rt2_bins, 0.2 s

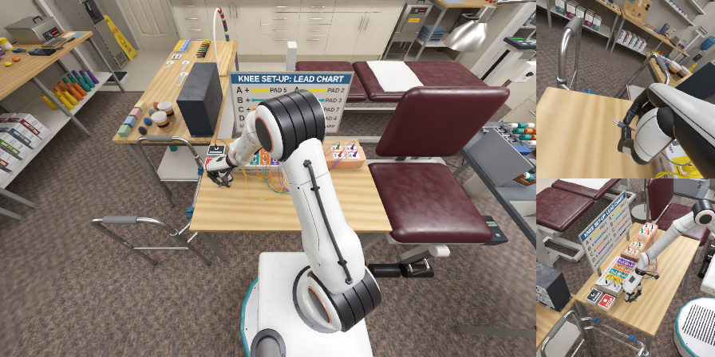R 537 386 72, -9 2 -100, 45 89 -2, 0, tips 22 54 154, 26 78 156, 9 64 89, -15 61 80, -31 60 72. Base. Head 0 54. Camera 14 158 858, 58 0 -81, 0 -100 0

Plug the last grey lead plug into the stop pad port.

0 135 131 139 113 107 135 255 128 128 128 128 128 128 128 128 128 128 128 128 128 128 128 128 128 128 128 128
